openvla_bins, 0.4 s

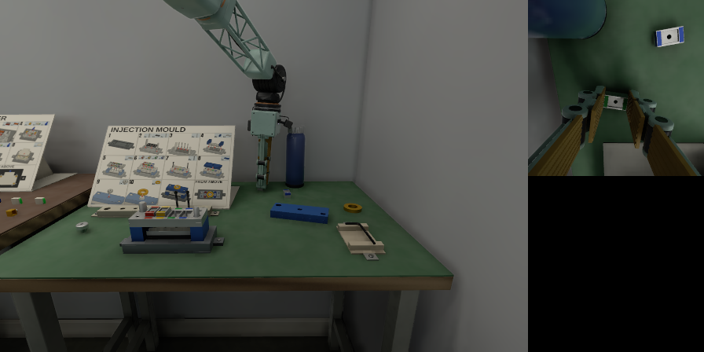R -4 13 924, -6 95 29, -20 27 -94, 33. Base. Camera 1089, -1 -96 -28

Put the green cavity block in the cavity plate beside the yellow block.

119 92 100 128 121 126 42 128 128 128
